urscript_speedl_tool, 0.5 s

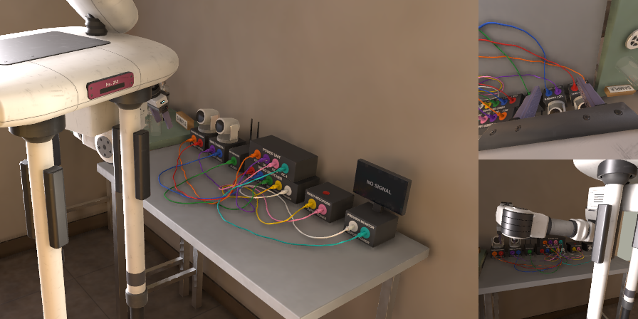R -242 699 1938, 29 92 24, -63 0 77, 70. Base. Camera 1729, 2 40 92, 100 -6 0

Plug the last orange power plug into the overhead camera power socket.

halt
